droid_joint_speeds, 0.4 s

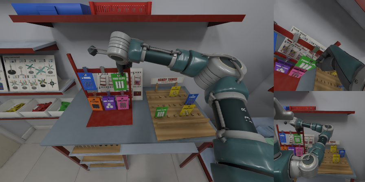R joints 108 27 -86 99 59 -89 81, 612 -9 384, 22 2 -97, 96 -17 22, 0, tips 15 40 125, 16 52 126, 7 45 64, -10 42 57, -22 41 52. Torso joints 753. Base. Camera 139 -16 627, 77 -12 -63, -16 -99 0

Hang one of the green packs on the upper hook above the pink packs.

[-0.02, -0.06, -0.06, -0.27, -0.02, 0.17, -0.15, 1.00, 0.000, 0.000, 0.000, 0.000, 0.000, 0.000, 0.000, 0.000, 0.000, 0.000, 0.000, 0.000, 0.000, 0.000, 0.000, 0.000, 0.000, 0.000, 0.000]
